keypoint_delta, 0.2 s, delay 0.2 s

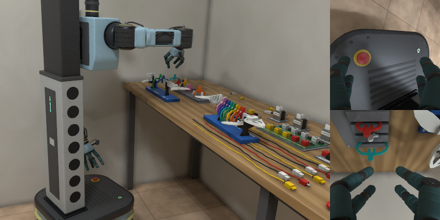R 56 267 1933, -23 83 51, -91 -1 -41, 35, tips 18 -26 131, 19 26 131, -19 25 131, -19 -25 131. L -354 828 1676, 48 85 -23, 56 -49 -67, 112, tips 19 66 131, 19 -66 131, -19 -66 131, -19 66 131. Base. Camera 1173, 1 27 96, 100 -5 0

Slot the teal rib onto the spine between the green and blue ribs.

R518532545505500503496499500t500499500i500501500m500500500r500500500 L500500500 B500500500
